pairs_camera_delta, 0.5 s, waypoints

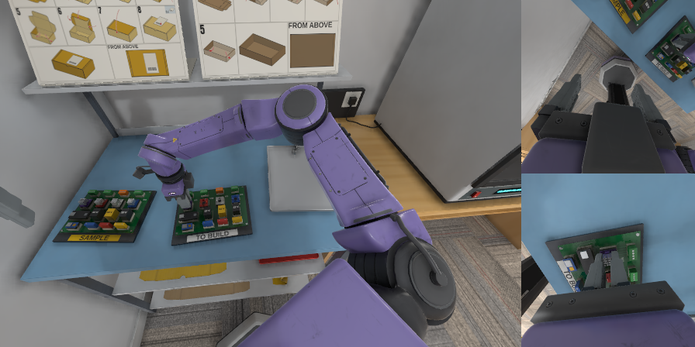R -237 89 622, 0 67 74, -16 -73 67, 15. L -397 87 274, 0 67 74, 82 -43 39, 94. Base. Head -35 48. Camera 570, 0 -67 -74

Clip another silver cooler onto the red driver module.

R: position x=-1 y=-2 z=-2 rotation rx=+0.1 ry=+0.2 rz=+0.3 grip=+15 | L: position x=+0 y=+0 z=+0 | base forward=+0 left=+0 turn_left=+0.0
